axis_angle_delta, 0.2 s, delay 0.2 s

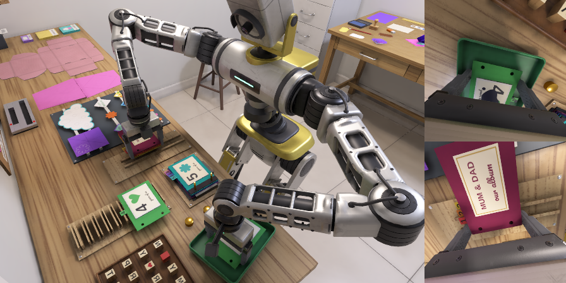R 358 -197 30, 0 0 -100, -100 6 0, 100. L 376 234 12, 0 0 -100, 17 -98 0, 99. Base. Camera 625 476 697, -47 -56 -68, -77 64 0

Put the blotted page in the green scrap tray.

right position: 0.0 0.0 0.0; rotation: -0.99 -0.08 -0.12 0.1; gripper: 8.0
left position: 0.0 0.0 -0.2; gripper: 11.0
base: 0.0 0.0 0.0
